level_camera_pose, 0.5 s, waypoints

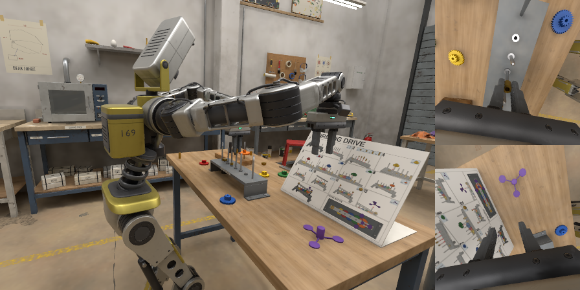R 339 162 688, 0 100 0, -96 0 -27, 44. L 97 247 1017, 1 100 0, -91 0 -42, 14. Base. Camera 407, 1 22 98, 100 -2 0
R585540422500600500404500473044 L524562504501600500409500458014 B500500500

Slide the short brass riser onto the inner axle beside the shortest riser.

L524572504501600500409500458000
